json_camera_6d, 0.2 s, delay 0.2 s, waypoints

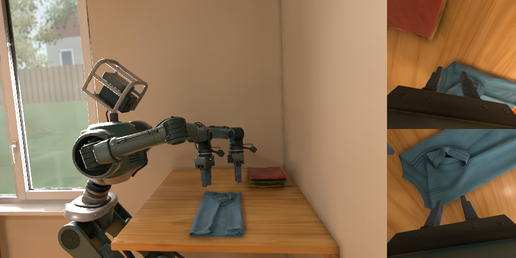R 58 241 1279, 6 100 -3, -41 0 -91, 42. L 206 231 1327, 5 100 -3, 0 -3 -100, 44. Base. Camera 451, -6 -99 -11
{"right": {"position": [0.058, 0.241, 1.279], "rotation": [0.911, -0.066, -0.408, -0.409, -0.001, -0.913], "gripper": 0.042}, "left": {"position": [0.206, 0.231, 1.327], "rotation": [0.999, -0.052, 0.001, -0.001, -0.032, -1.000], "gripper": 0.044}, "base": [0.000, 0.000, 0.000]}

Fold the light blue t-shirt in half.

{"right": {"position": [0.066, 0.248, 1.334], "rotation": [0.970, -0.093, -0.223, -0.228, -0.043, -0.973], "gripper": 0.042}, "left": {"position": [0.209, 0.242, 1.323], "rotation": [0.993, -0.057, -0.108, -0.111, -0.049, -0.993], "gripper": 0.044}, "base": [0.000, 0.000, 0.000]}
